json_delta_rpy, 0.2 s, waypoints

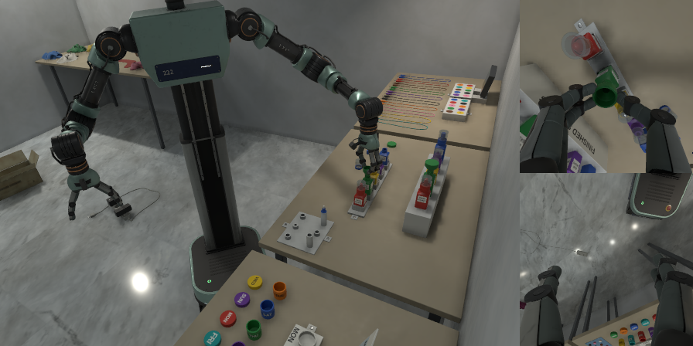R 410 -386 222, 0 0 -100, -21 98 0, 126, tips 0 -75 146, 12 74 147, -12 74 147. L 404 580 145, 6 3 -100, -98 -19 -7, 25, tips 0 21 144, 12 -21 146, -12 -21 146. Base. Camera 1419 -7 897, -82 14 -55, 23 97 -9

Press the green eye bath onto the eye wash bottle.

{"right": {"position": {"x": -0.1, "y": 0.1, "z": 0.0}, "index": {"index_x": 0.0, "index_y": -0.1, "index_z": 0.0}, "middle": {"middle_x": 0.0, "middle_y": -0.1, "middle_z": 0.0}}, "left": {"position": {"x": 0.2, "y": -0.1, "z": -6.1}, "rotation": {"roll": 0.2, "pitch": 0.0, "yaw": 0.0}, "grip": 0.08, "thumb": {"thumb_x": 0.0, "thumb_y": -31.0, "thumb_z": -15.0}, "index": {"index_x": 0.0, "index_y": 28.0, "index_z": -12.0}, "middle": {"middle_x": 0.0, "middle_y": 26.0, "middle_z": -11.0}}, "base": {"forward": 0.1, "left": 0.2, "turn_left": 0.0}}
